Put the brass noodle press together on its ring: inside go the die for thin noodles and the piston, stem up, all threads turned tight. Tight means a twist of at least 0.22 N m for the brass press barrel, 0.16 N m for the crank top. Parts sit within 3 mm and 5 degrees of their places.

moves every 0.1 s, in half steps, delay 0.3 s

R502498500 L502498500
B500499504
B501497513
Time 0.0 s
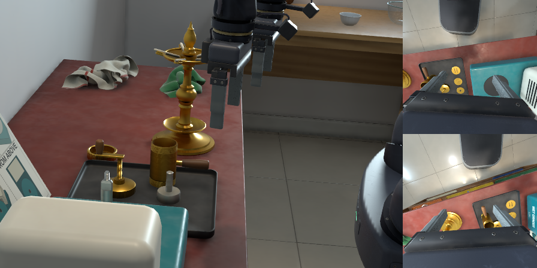C522 R541601591500600500473500404110e612513605 L519595514500600500474500404110e576511466

B503493526
B505490539
B506487550
R502500500 B507485560
B507483568
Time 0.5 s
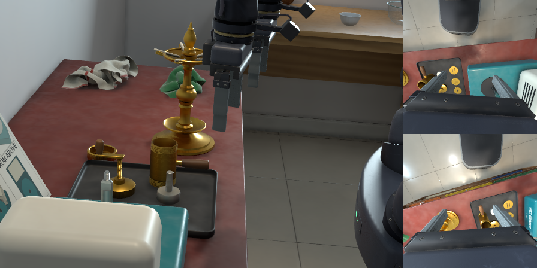C522 R537601588500600500478500402110e609513606 L519595510500600500478500402110e578511465

B508481576
B509480577
B510480579
B510480579
B509481577
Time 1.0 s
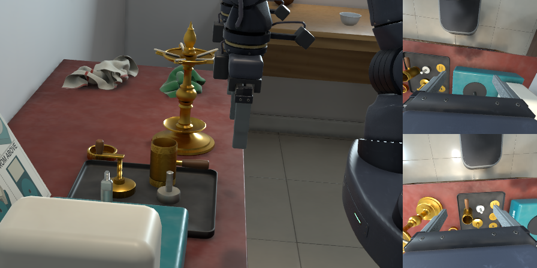C522 R523601574500600500502500400110e589513608 L524595493500600500502500400110e590511464

B508483569
B507485561
B506486553
B504489541
B503493528
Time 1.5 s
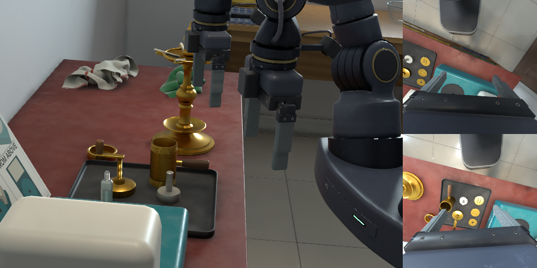C522 R511601554500600500529500404110e566513604 L533595477500600500529500404110e605511466

B501497515
hold
L503500499
hold
hold
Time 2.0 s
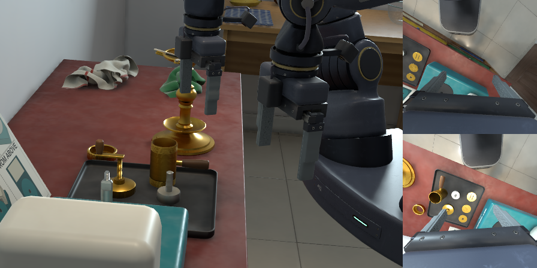C522 R507601545500600500539500408110e555513600 L538595470500600500539500408110e613511469

hold
hold
R478502497500494500460
R450506495500486500460
R428518492500478500460
R415530490500474500464
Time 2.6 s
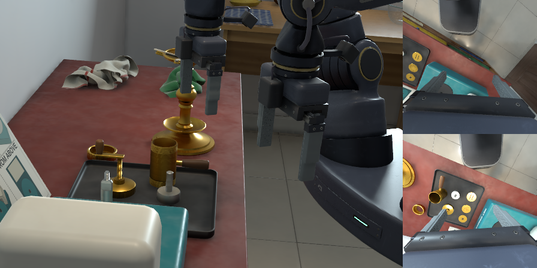C522 R508601545500600500539500408110e555513600 L538595470500600500539500408110e613511469

R415546490499474502500
R421562492499478502500
R440576492499482502500
R457584495501486503500
R478574497
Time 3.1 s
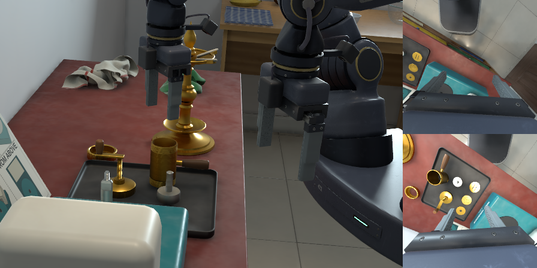C522 R489608543501600500555500417070e541519593 L538595470500600500539500408110e613511469

R491560499500498500500
R499534502
hold
hold
hold
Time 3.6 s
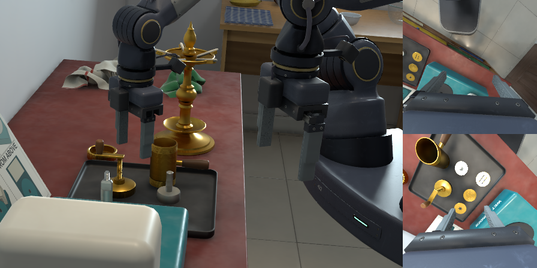C522 R479627541500600500564500423068e529528586 L538595470500600500539500408110e613511469

hold
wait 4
R503496499
hold
hold
hold
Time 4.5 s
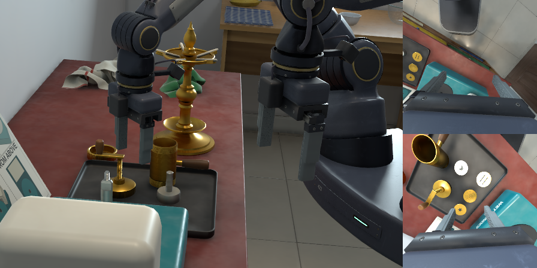C522 R479628541500600500563500423068e528528586 L538595470500600500539500408110e613511469

R503522502
R504546501499498502500
R504566501
R503574499
R502580501
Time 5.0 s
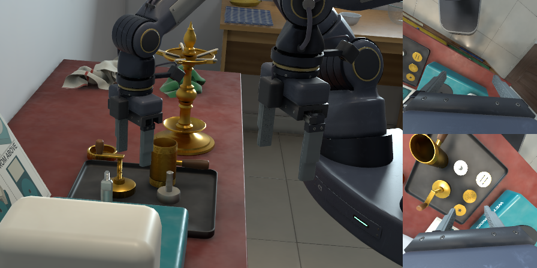C522 R479631541500600500564500423068e528529586 L538595470500600500539500408110e613511469

R502580501
R502572501
R502560501
R502542501
R502530501
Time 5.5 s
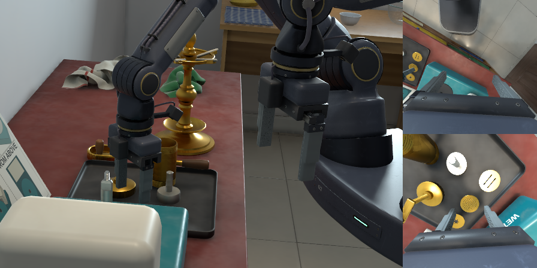C522 R479651541500600500564500423068e521537582 L538595470500600500539500408110e613511469

R502516501
hold
hold
hold
R501498498500500500460
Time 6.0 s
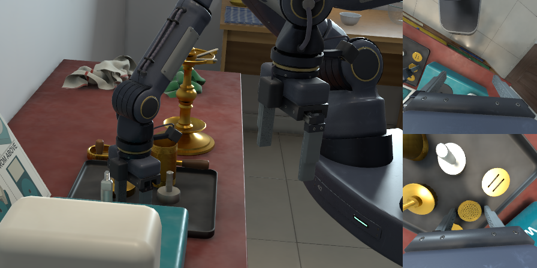C522 R479660542500600500564500423068e516543579 L538595470500600500539500408110e613511469

R501498498500500500460
R503498499500500500460
hold
R502498501500500500460
R502498501500500500490
R502486501500500500490
R502464501500500500490
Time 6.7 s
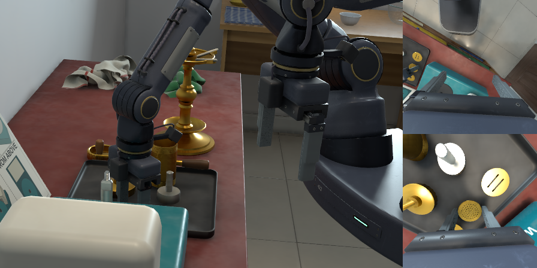C522 R479660541500600500564500423055e516543578 L538595470500600500539500408110e613511469

R499436504
R500412514500498500500
R500404532500494500500
R498408552500492500500
R495422571500488500500
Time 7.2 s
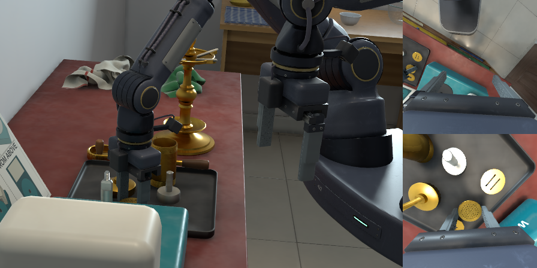C522 R479653542500600500564500423055e519539580 L538595470500600500539500408110e613511469

R489436587501486498500
R483450595501484498500
R478462599500484500500
R472476600500484500500
R465486600502482501500
